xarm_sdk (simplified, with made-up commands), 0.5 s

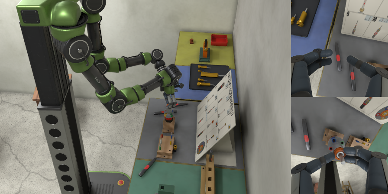R 472 85 1011, 6 -20 -98, 33 -92 21, 19, tips 0 -19 129, 12 17 130, -12 18 131. L 522 280 983, 58 0 -82, 0 -100 0, 32, tips 0 25 130, 12 -24 131, -12 -24 131. Base. Camera 424 -1361 2223, -4 78 -62, 100 4 -2
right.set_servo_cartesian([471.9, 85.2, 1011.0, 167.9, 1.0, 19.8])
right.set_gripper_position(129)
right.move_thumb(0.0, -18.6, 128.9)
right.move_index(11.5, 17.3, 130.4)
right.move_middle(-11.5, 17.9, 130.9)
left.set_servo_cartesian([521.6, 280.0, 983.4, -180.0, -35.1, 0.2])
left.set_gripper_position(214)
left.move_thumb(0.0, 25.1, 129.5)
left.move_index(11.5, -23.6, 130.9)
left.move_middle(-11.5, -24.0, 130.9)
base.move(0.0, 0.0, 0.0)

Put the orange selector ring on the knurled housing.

right.set_servo_cartesian([471.8, 85.4, 1010.3, 168.0, 0.9, 19.8])
right.set_gripper_position(156)
right.move_thumb(0.0, -21.2, 128.7)
right.move_index(11.5, 19.3, 130.5)
right.move_middle(-11.5, 20.8, 130.8)
left.set_servo_cartesian([521.7, 280.0, 983.3, -179.9, -35.1, 0.2])
left.set_gripper_position(215)
left.move_thumb(0.0, 24.5, 129.8)
left.move_index(11.5, -23.7, 130.8)
left.move_middle(-11.5, -24.1, 130.9)
base.move(0.1, -0.1, 0.0)
